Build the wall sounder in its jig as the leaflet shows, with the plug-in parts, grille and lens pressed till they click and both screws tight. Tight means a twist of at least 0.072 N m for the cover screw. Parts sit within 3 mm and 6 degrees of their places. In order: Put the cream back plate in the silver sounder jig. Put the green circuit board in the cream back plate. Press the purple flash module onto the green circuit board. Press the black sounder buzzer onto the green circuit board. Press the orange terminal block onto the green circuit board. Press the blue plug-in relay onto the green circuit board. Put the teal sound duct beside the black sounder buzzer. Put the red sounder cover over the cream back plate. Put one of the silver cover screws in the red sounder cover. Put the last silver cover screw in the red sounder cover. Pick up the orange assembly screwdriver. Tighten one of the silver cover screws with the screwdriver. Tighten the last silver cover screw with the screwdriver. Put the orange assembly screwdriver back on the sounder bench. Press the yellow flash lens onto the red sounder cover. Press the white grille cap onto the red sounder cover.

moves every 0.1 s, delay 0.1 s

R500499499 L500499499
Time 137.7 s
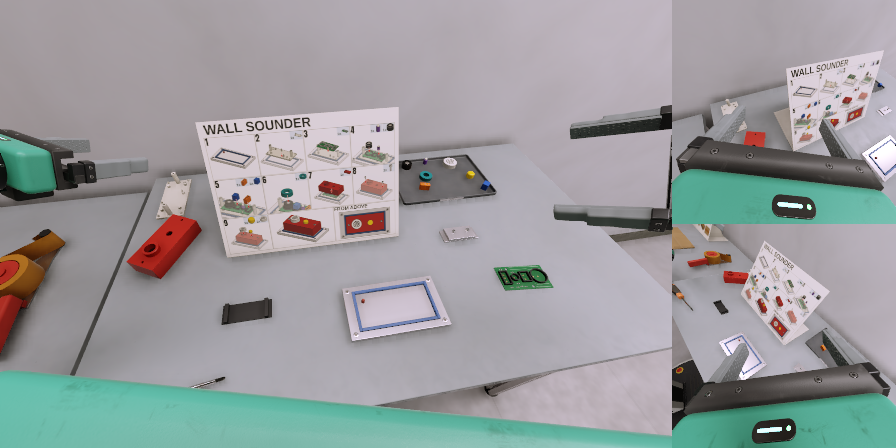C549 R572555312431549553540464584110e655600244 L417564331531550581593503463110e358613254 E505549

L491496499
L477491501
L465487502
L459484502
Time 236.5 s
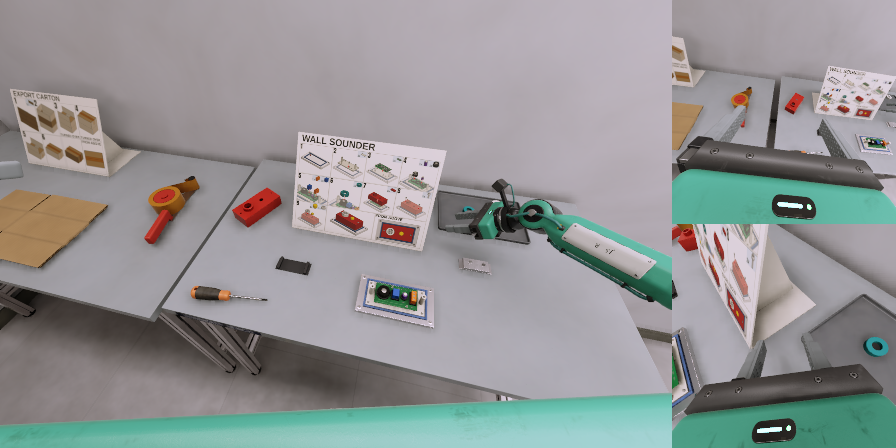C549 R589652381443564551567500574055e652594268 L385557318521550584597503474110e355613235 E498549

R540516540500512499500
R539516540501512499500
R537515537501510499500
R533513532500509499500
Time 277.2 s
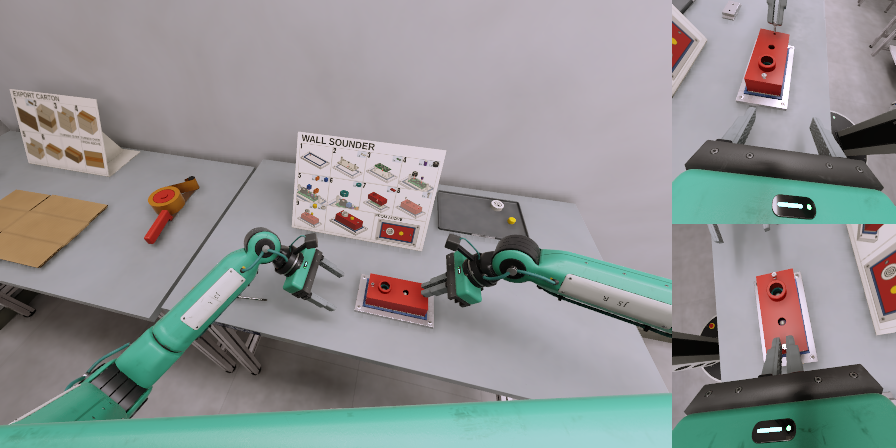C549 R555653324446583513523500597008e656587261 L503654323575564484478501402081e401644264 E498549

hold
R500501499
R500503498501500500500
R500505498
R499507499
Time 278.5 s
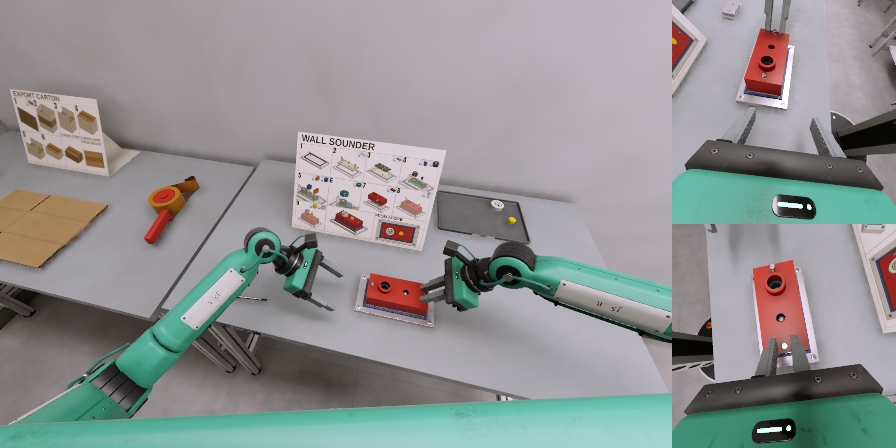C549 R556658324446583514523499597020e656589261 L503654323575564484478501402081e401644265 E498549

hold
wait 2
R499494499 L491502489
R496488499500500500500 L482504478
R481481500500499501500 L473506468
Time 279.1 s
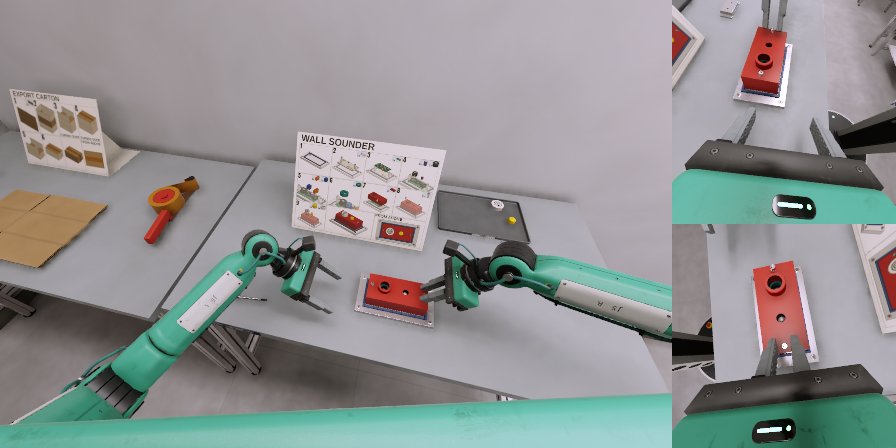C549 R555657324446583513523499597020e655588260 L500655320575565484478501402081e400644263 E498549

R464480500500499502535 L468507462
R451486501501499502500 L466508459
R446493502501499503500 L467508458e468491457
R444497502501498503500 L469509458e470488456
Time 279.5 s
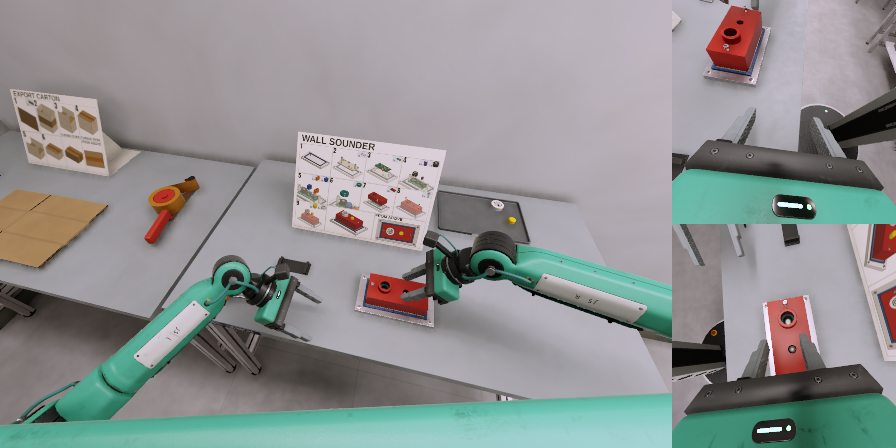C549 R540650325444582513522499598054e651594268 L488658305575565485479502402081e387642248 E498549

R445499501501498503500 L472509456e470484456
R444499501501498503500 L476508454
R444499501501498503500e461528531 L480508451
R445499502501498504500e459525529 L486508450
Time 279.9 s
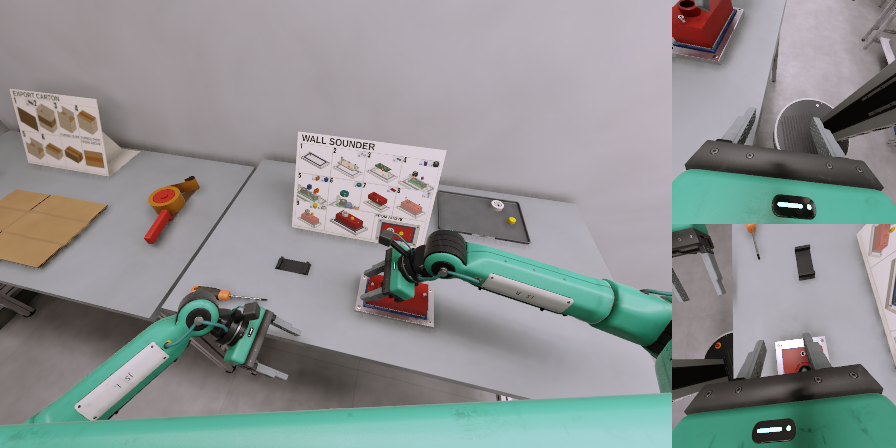C549 R517650326440579512519499598055e637608281 L477662286575564485479502402081e374636228 E498549

R445500501501498504500e457524526 L492508449
R445501501501499504500e455523523 L498507453
R445502501501499504500 L503506459
R446502502501498504500 L505504470
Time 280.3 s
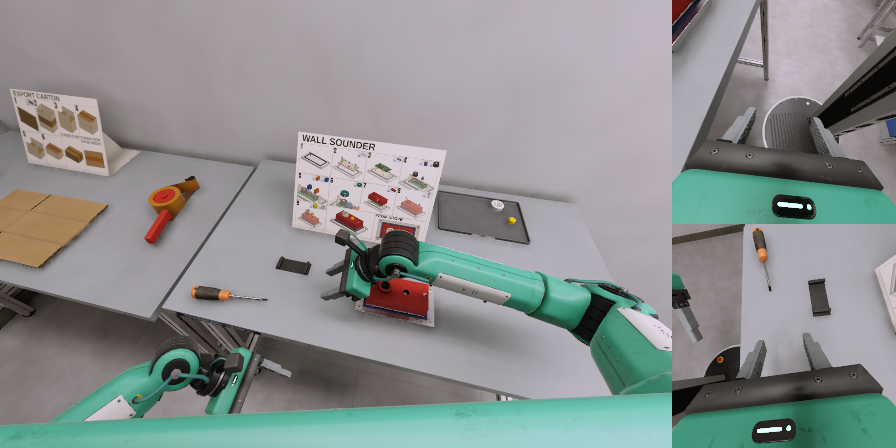C549 R493651327435575511517500599055e619619292 L475665266575564485479502402081e366626212 E498549

R446503502501498503500 L504502480
R446504502501498503500 L502501490
R445504501501498504500
R446504501501499504500
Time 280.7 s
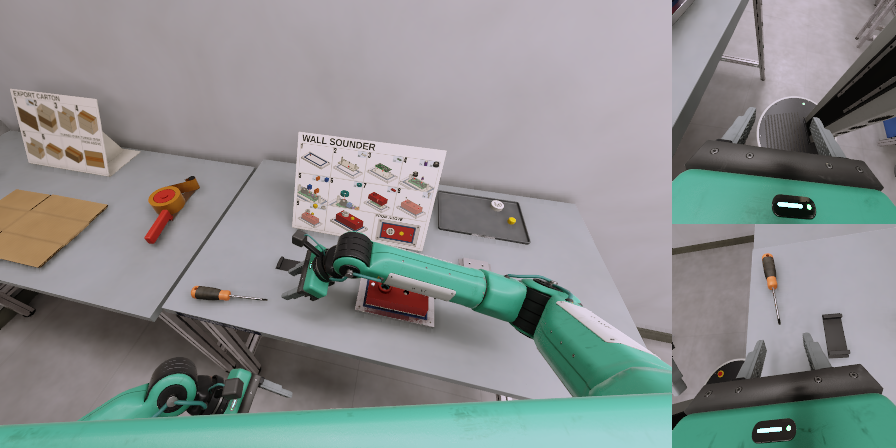C549 R470653328431572510513500599055e599626299 L476666259575564484479501402081e365624206 E498549

R447505501501499504500
R447506501500499504500
R447506502500498504500
R447506502501498503500e452500505
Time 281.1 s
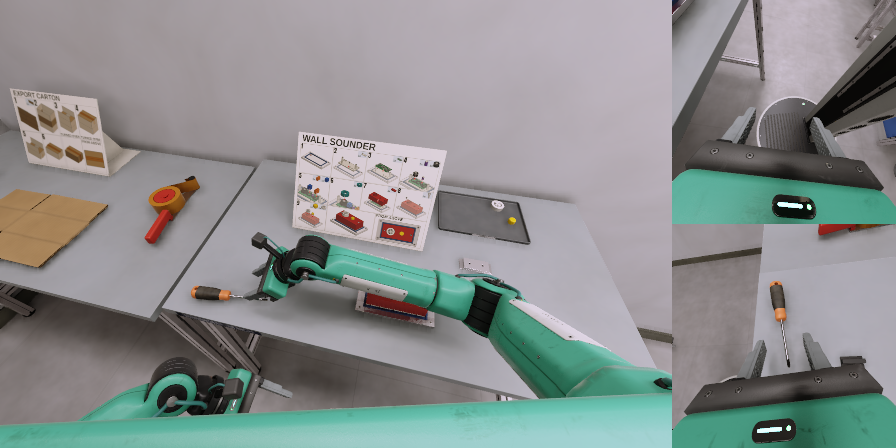C549 R446655328427568508511500599055e578631302 L476666259575564484478501402081e365624206 E498549

R448506502501499503500e452498504
R452505501501499503500
R459505502
R470503502501500502500
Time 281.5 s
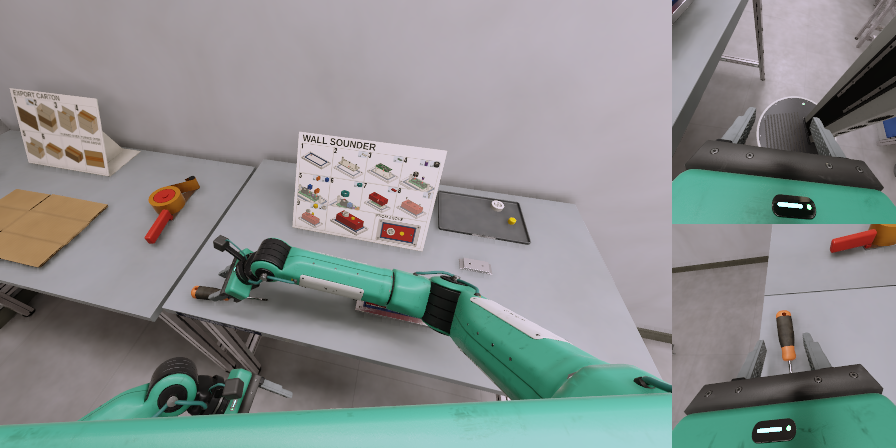C549 R425658329425565506509500600055e558630303 L476667259575564484478501402081e366624206 E498549

R480501501
R492500500
hold
R502500500
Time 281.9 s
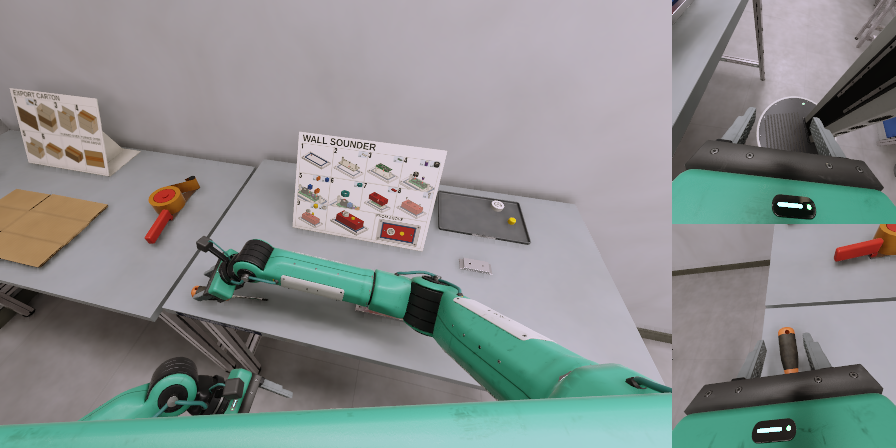C549 R417659329424564507509500600055e549630302 L476666259575564484478501402081e366624206 E498549

hold
hold
hold
R502499499 L502500499
R503499499
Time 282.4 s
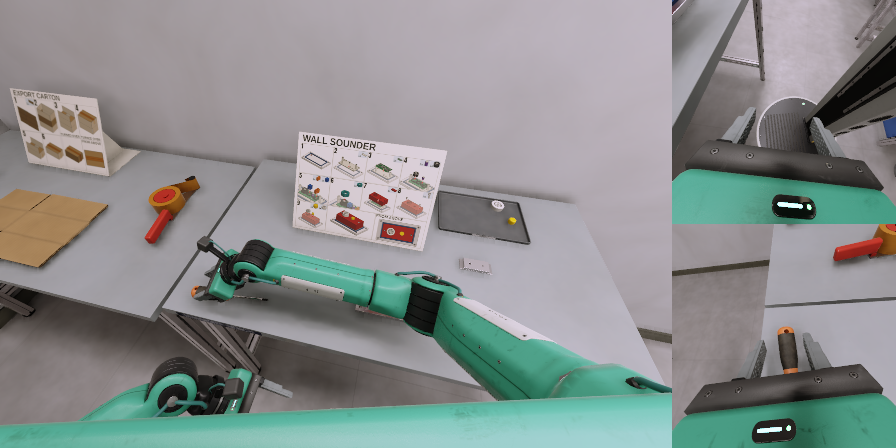C549 R417659329424564507509500600055e549630302 L476667259575564484478501402081e366624206 E498549

L502500499
hold
hold
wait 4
R501508500500500501493
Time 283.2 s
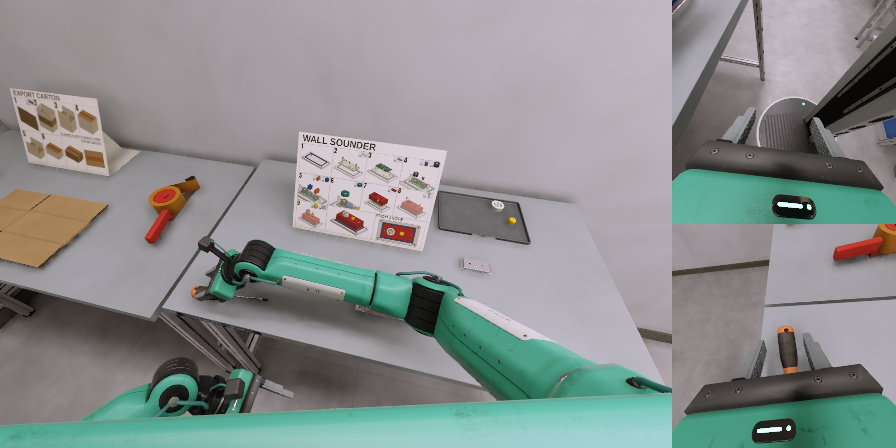C549 R418660329424564507509500600055e549630302 L477667259575564484478501402081e366624206 E498549

R501516500
R501519500
R501515499
R501515499
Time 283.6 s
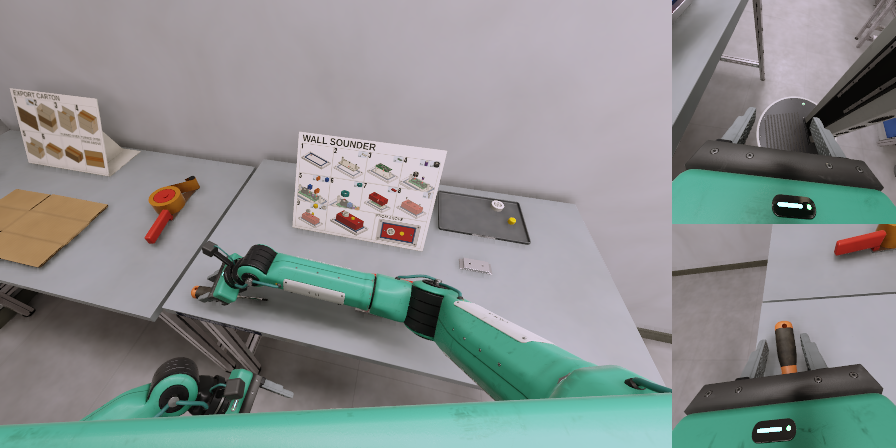C549 R418665330423564507509500600048e549631301 L477667259575564484478501402081e366624206 E498549

R501513499
R501508499
hold
hold
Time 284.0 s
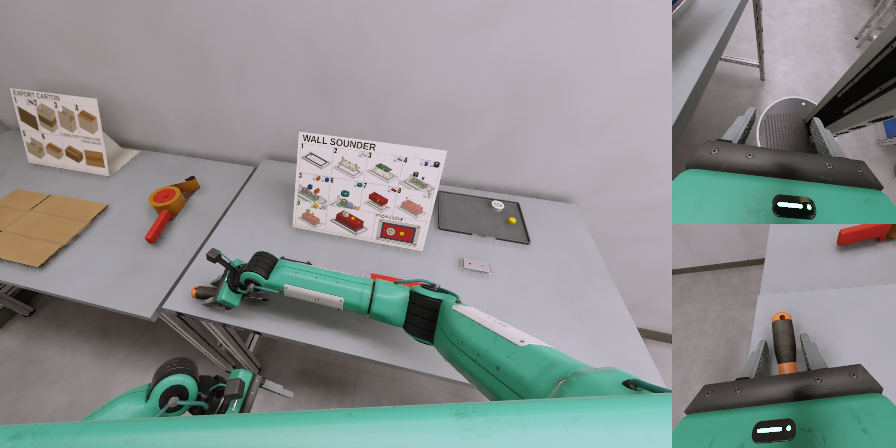C549 R418671330423564507509500600048e549633299 L477667259575564484478501402081e366624206 E498549

R501498499500500500460
R501498499500500500460
R501499500500500500460
R501499499500500500490
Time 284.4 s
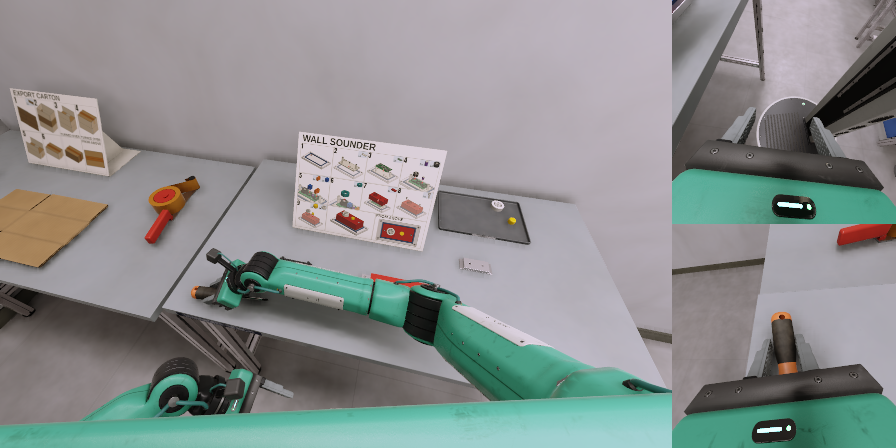C549 R418671330423564507509500600033e549633299 L477667259575564484478501402081e366624206 E498549

R501499499500500500490
R501499499500500500490
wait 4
R501492499 L491494509502501500474
R501484499 L480488519505502500500
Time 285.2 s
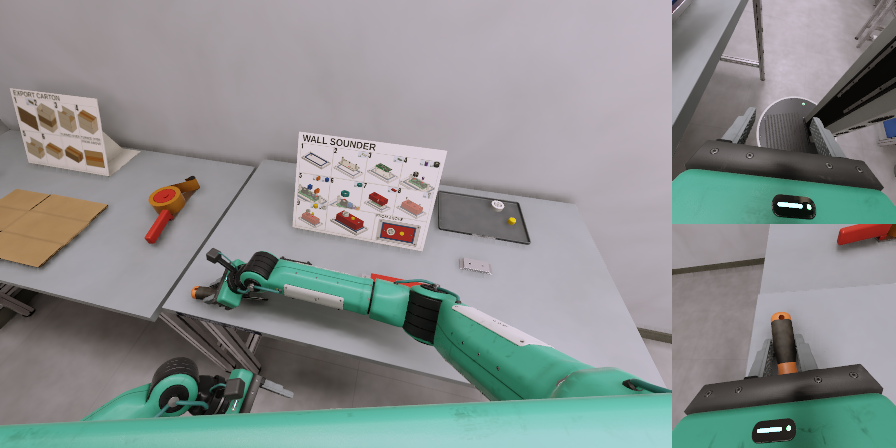C549 R418671330423564507509500600032e549633299 L476667259575564484478501402081e366624206 E498549

R501478500 L469483529507504499500
R502476500499500502500 L465480533508505498500
R510468500497498505500 L463478535509505498500e480473514
R521460500494496509500 L463476534510505499500e482473511
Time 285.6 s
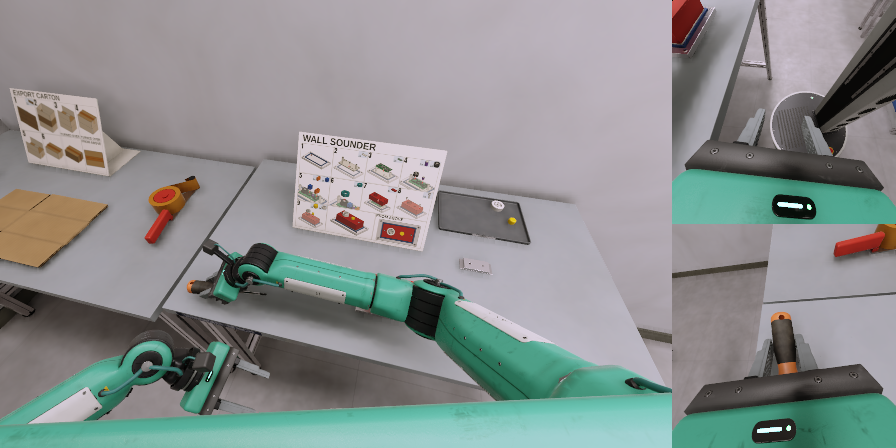C549 R418662330422563506509502600032e550631301 L463659272575564487473512405055e358615212 E498549

R531457501493495512500 L465472532510505499500e483472510
R536459502491494513500 L466469530511505498500
R537461503490494514500 L469464527511506498500
R538461503490494514500 L472459524511506499500
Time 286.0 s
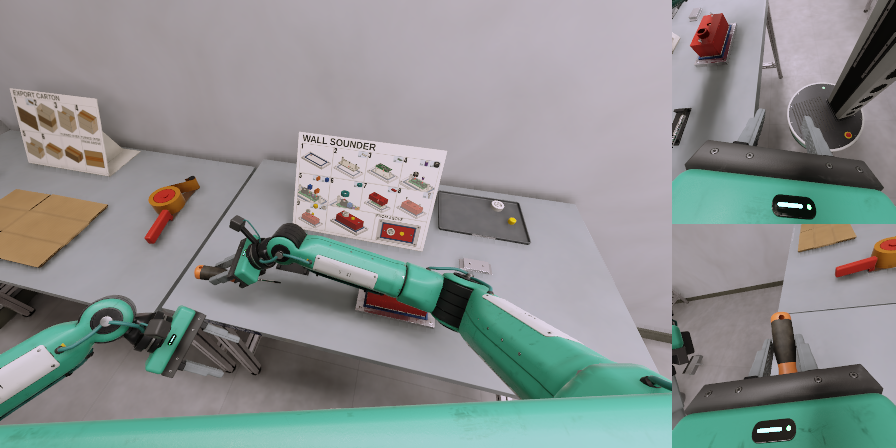C549 R431644331413549494500513599032e564630304 L447647285576564491466527410055e350603216 E498549

R539462503490493514500 L481455525511506499500
R539461503490492514500e524507489 L490453527511506499500
R539461503490492514500 L500454531511506499500
R540462503489492514500 L506455534511506499500
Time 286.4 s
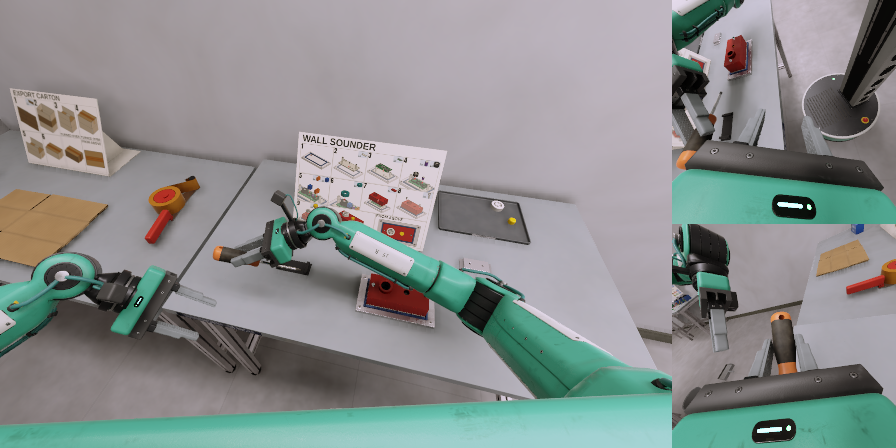C549 R447629333407529479487526596032e577631302 L440628296576565495459541419055e346594221 E498549

R540461504490492513500 L510457536511505498500
R540462504491493513500 L513459537511505499500
R537464503492493511500 L515460538511505499500
R533470503493494509500 L517460538511505499500
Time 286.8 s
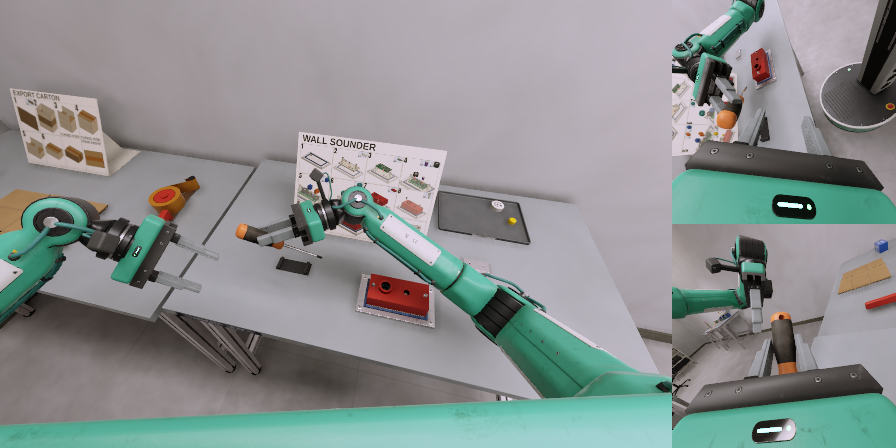C549 R463613334406508467471535589032e585633298 L443611312576565499453554430055e350602236 E498549

R524478502495496506500 L517461538510505500500
R516486500497497504500 L518462538509505500500
R508492499 L521468535508504500500
R503496499499500501500 L523477529508503500500
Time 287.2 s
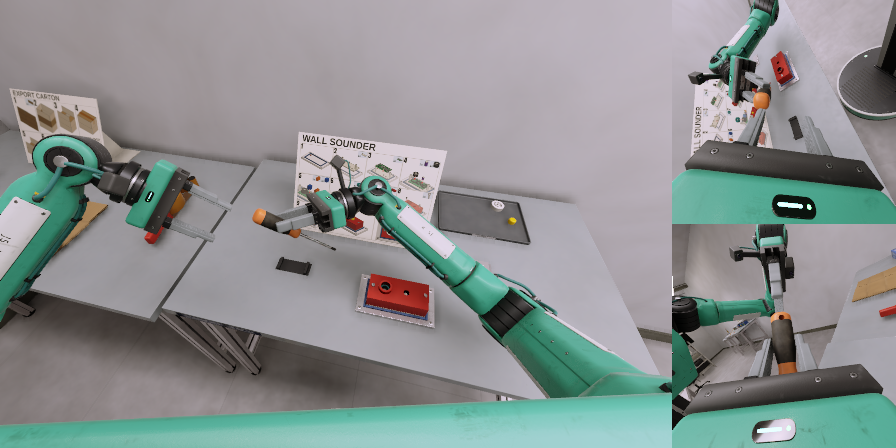C549 R472605335408499461464538585032e589632297 L450595328577564502448563442055e359607260 E498549

L521492517505502500500
L517503506
L509504500
L503501498
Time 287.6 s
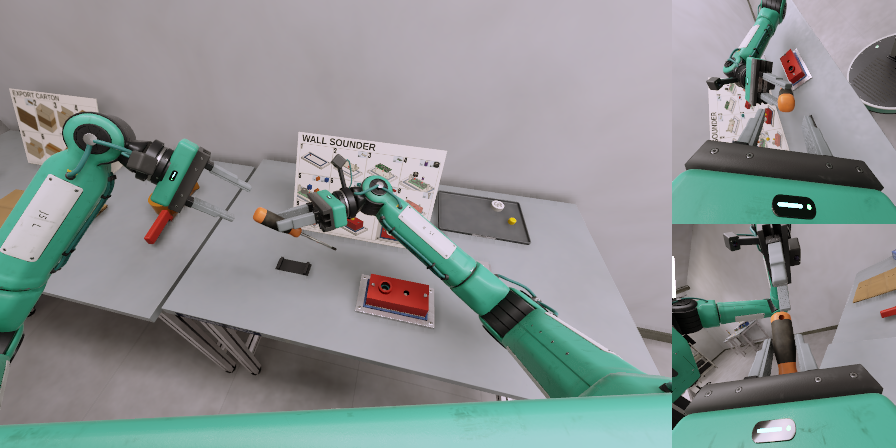C549 R472604335408498461464539585032e589633296 L458593335576564503447566447055e366608272 E498549

hold
L501499499501500500500
hold
hold
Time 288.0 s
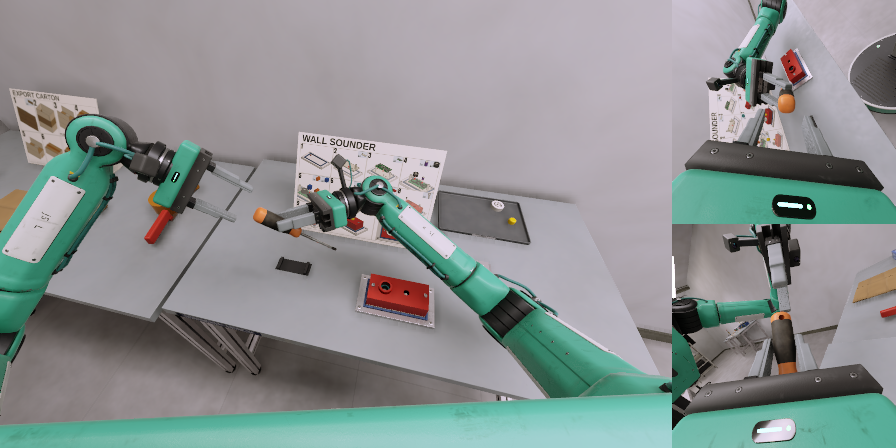C549 R472605335408498461464539585032e589633296 L458593335577564504447566448055e366608272 E498549

hold
R501499499
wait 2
L510506495500500500491
L518513492
L522516494
L521515498
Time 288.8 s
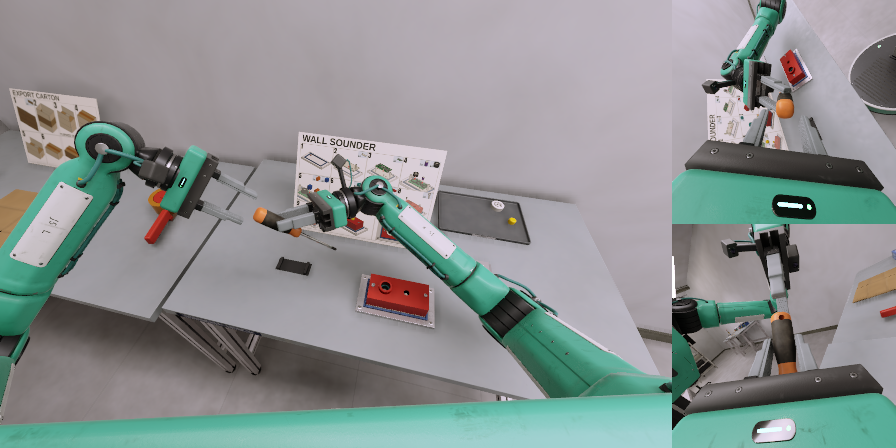C549 R472605335408498461464539585032e589633296 L461596334577564504447567448046e367610272 E498549

L520515499
L520515499
L519514499
L518512499
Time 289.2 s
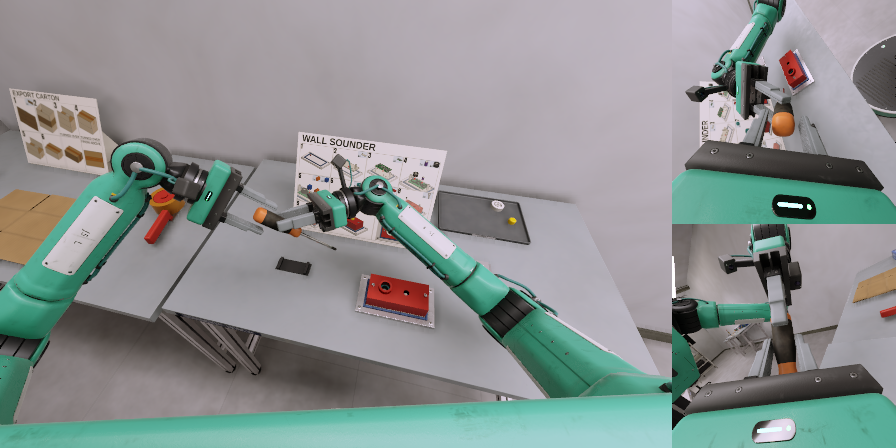C549 R472605335408498461464539585032e589633296 L469602334577564504447566447046e371614274 E498549

L511507499
hold
L500500499
L500499499500499500460
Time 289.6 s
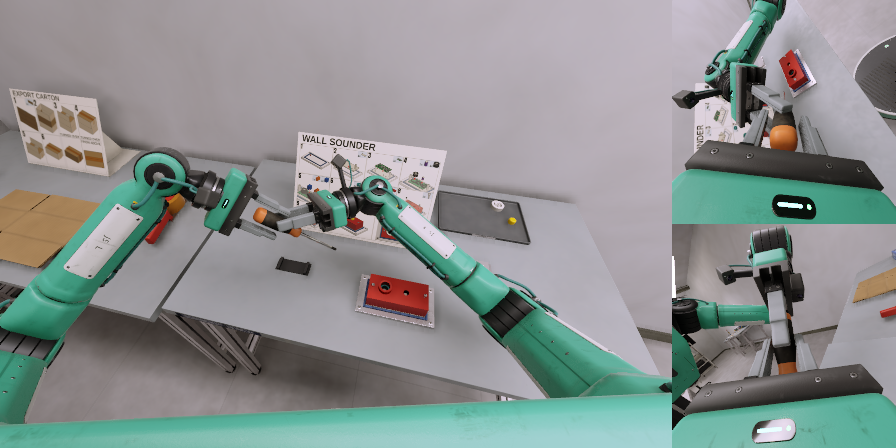C549 R472605335408498461464539585032e589633296 L474606334577564504447567447046e374617275 E498549

L501499499500499500460
L501499499500500500469
hold
hold
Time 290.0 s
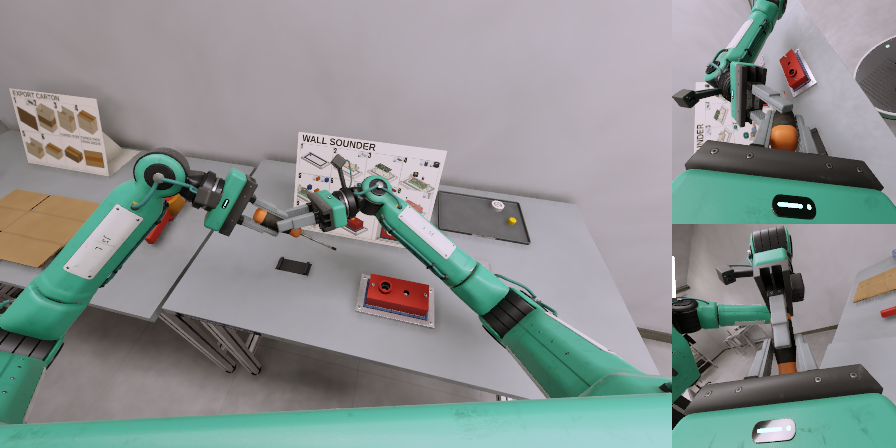C549 R472605335408498461464539585032e589633296 L474606334577564504447567447029e374617275 E498549

hold
R501499499500500500523
hold
hold
hold
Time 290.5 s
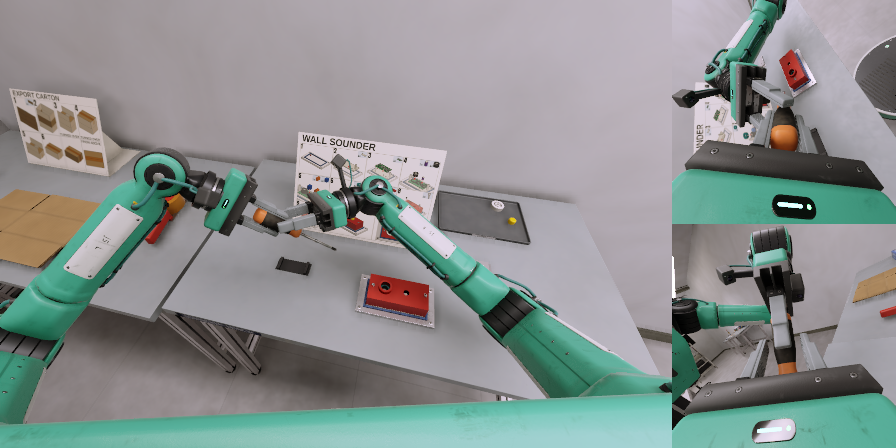C549 R472605335408498462464539585056e589633296 L474606334577564504447566447029e374617275 E498549

R507499501
R517499505
R529500510
R538500514
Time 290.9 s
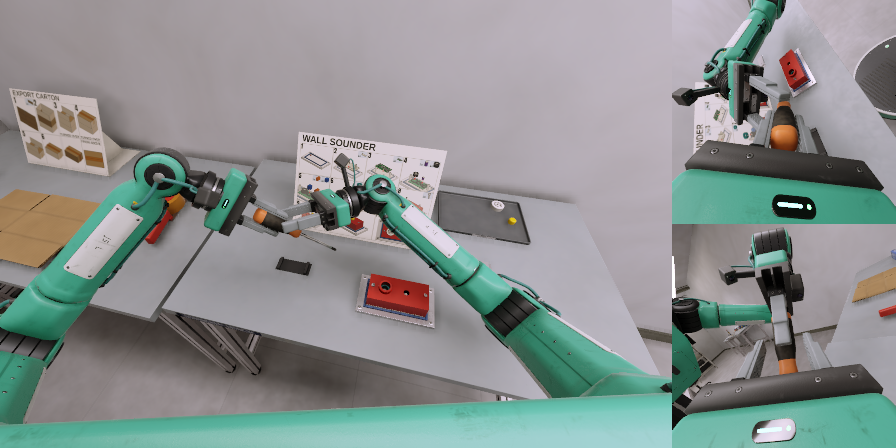C549 R475605336408498462464539585055e591632296 L474606334577564504447566447029e374617275 E498549

R545501515 L506499498495496501500
R550503512 L514500497486488504500
R553506507 L521500497477479506500
R554507504 L526500497471472508500
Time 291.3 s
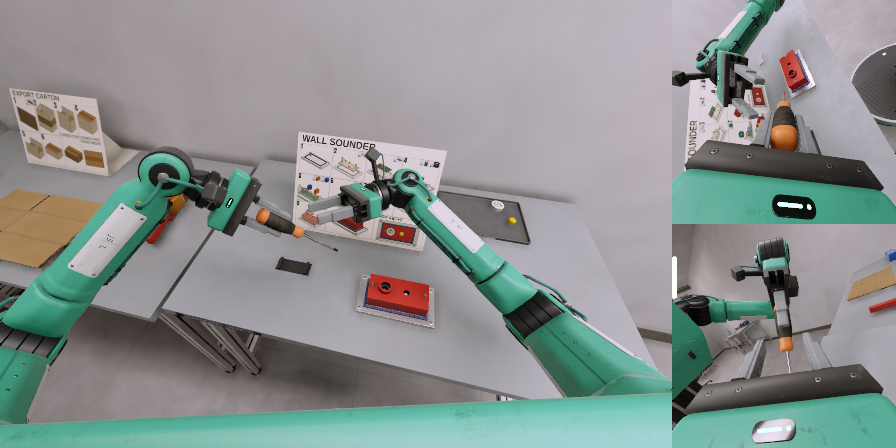C549 R493605343408498462464539585055e601630294 L476606333575566504450560437029e375616277 E498549

R553508503 L527501496469468509500
R553508502 L527501496469466510500e529497530
R552508501 L525501496470464509500
R552508501 L524501496471462509500
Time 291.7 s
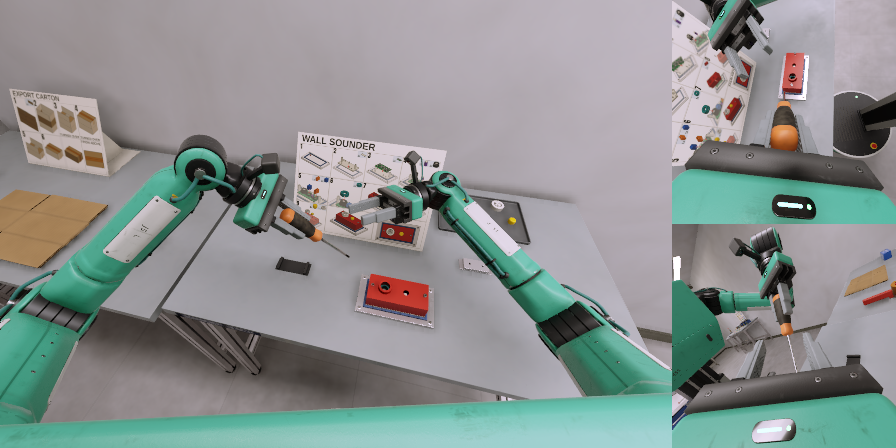C549 R515609345408498462464539585055e613628287 L487607333564577503482519404029e384614289 E498549

R552509501 L522501496473461510500
R552508501500499500500 L521500496475461510500
R553508501 L522500496477459510500
R552508501 L522500496478458510500e527485524
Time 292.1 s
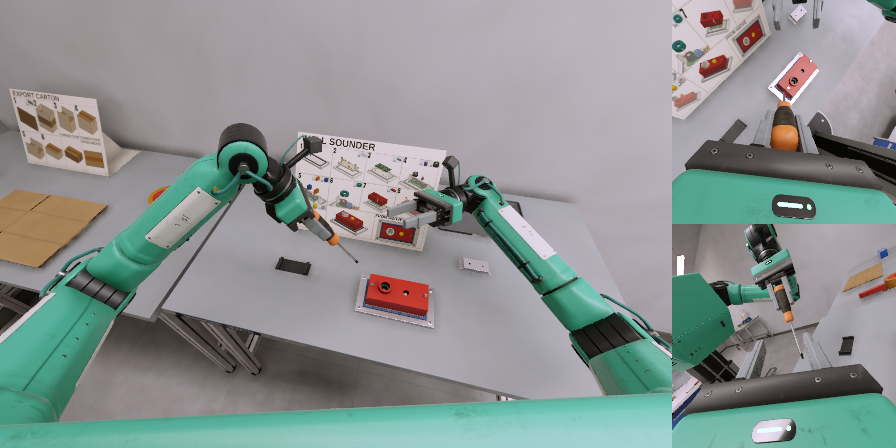C549 R538613346408498462464538585055e623625281 L496608332550586502537481409029e397612300 E498549

R549508501 L521500496480458510500e520472526
R544507501 L520500497481457510500e517466525
R535505501 L520500496483456510500e517463524
R524503500 L520500496485455510500e521464522
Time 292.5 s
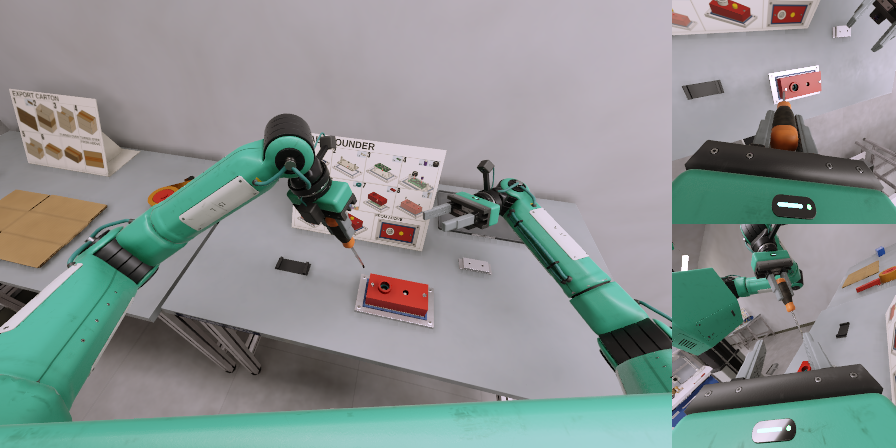C549 R559616347408498461463538585055e629621277 L506609331535594502584469456029e407602310 E498549

R513502499 L521499496488455510500e525464521
L522499496489454510500e528465519
L522501496491454510500e531467516
L523502496493454510500e535465514
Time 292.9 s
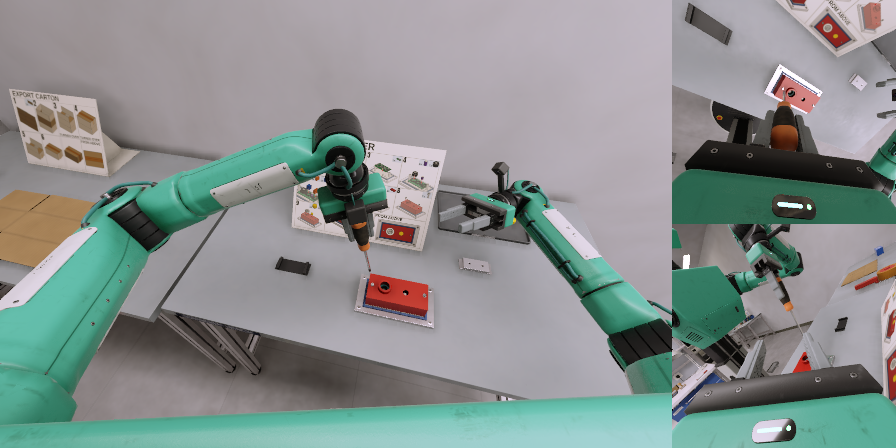C549 R566617347408498461463538585055e631619276 L515609330519598501595481523029e417586319 E498549

L522505496495455510500e535474510
L520509496497458509500e534486506
L514513497498468507500e525486504
L506514498499482504500e511490502
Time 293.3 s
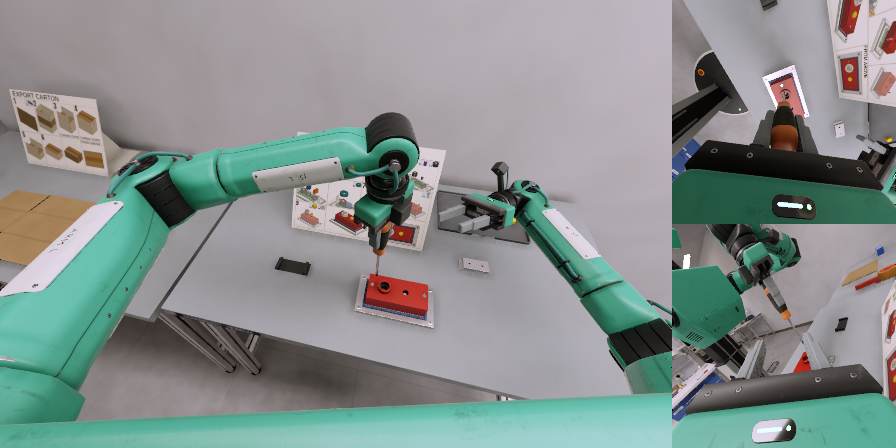C549 R566617347408498461463538585055e631619276 L524612329504600501563497577029e431576324 E498549

L500510499500492501500e503498500
L498505498e500501500
Le501501500
hold
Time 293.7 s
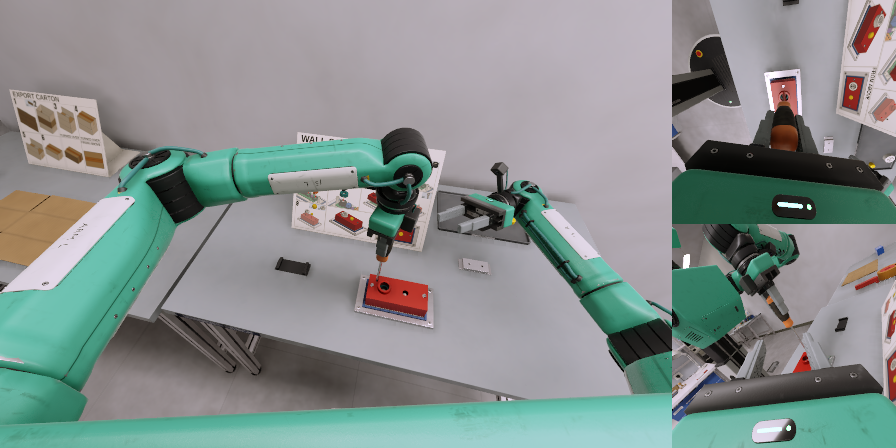C549 R566618347408498461463538585055e631620276 L526617328500600500549500587029e434573324 E498549

R500498499
L499499499
hold
R497498498 L497498499
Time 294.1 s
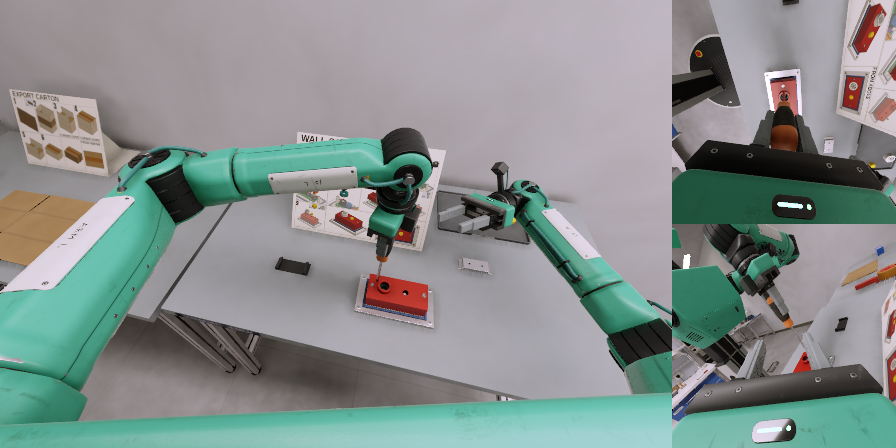C549 R566618347408498461463538585055e631620276 L526617328500600500549500587029e434574324 E498549

hold
hold
hold
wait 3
L498499499500506500500
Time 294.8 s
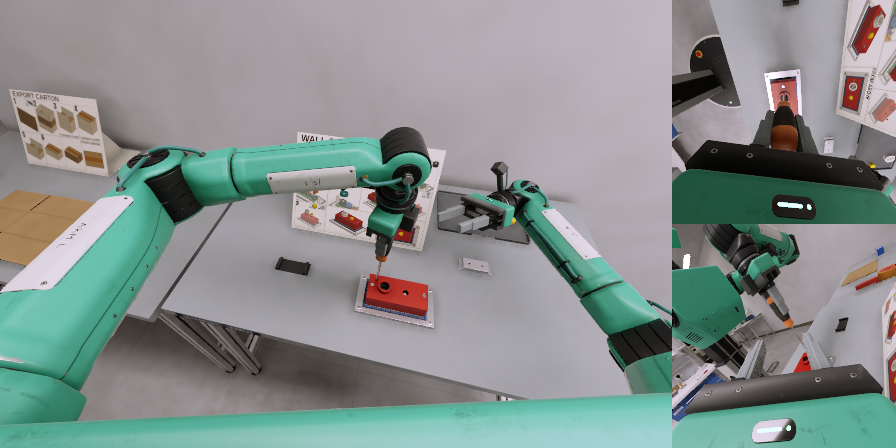C549 R565617347408498461463538585055e631620276 L526617328500600500549500587029e434574324 E498549

L497500499500512500500
L497501499500516500500
L497501498500518500500
L497501498500519500500
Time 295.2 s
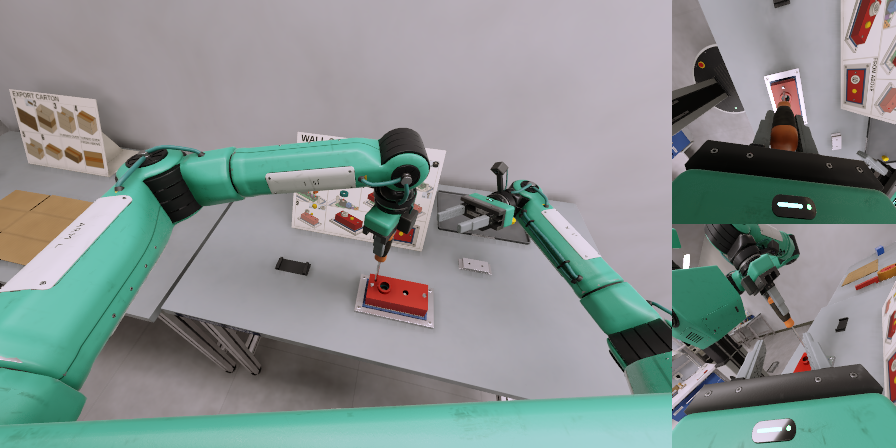C549 R565617347408498461463538585055e631620276 L525617328500600500561500579029e433573324 E498549

L497500499500519500500
L497500499500519499500
L497501499501519499500
L497501499501516500500
